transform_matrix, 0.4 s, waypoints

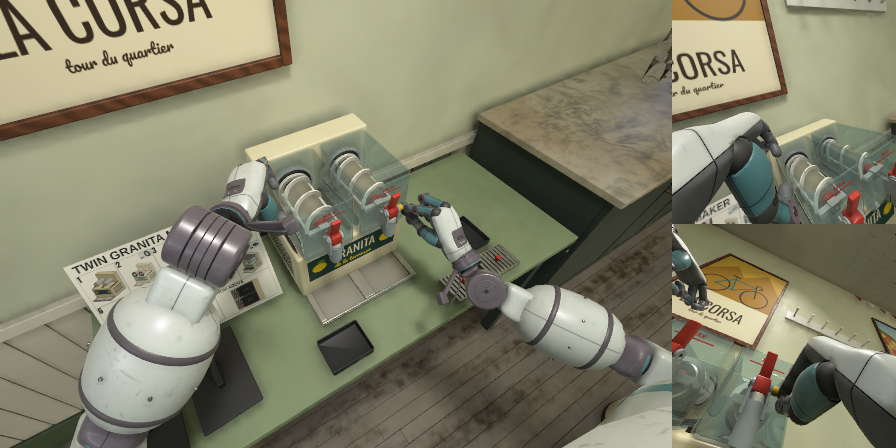R 663 -345 272, 97 14 -22, 23 -12 97, 0, tips 20 46 153, 26 62 154, 9 54 88. L 713 -46 406, 28 -45 -85, -89 20 -40, 28, tips 24 -24 133, 25 -92 135, 8 -54 92. Base. Camera 255 80 869, 58 -31 -75, -50 -86 -2
right matrix: -0.106 0.234 0.967 0.663 0.983 -0.119 0.136 -0.345 0.147 0.965 -0.217 0.272; gripper: 0.000; thumb: 0.020 0.046 0.153; index: 0.026 0.062 0.154; middle: 0.009 0.054 0.088
left matrix: -0.356 -0.893 0.277 0.713 -0.867 0.205 -0.455 -0.046 0.349 -0.402 -0.847 0.406; gripper: 0.028; thumb: 0.024 -0.024 0.133; index: 0.025 -0.092 0.135; middle: 0.008 -0.054 0.092
base: 0.000 0.000 0.000

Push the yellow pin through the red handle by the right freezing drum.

right matrix: -0.107 0.234 0.966 0.663 0.984 -0.118 0.137 -0.344 0.146 0.965 -0.218 0.272; thumb: 0.021 0.050 0.151; index: 0.027 0.064 0.154; middle: 0.009 0.054 0.086
left matrix: -0.356 -0.893 0.277 0.714 -0.867 0.204 -0.455 -0.045 0.350 -0.402 -0.846 0.406; gripper: 0.029; index: 0.025 -0.092 0.134
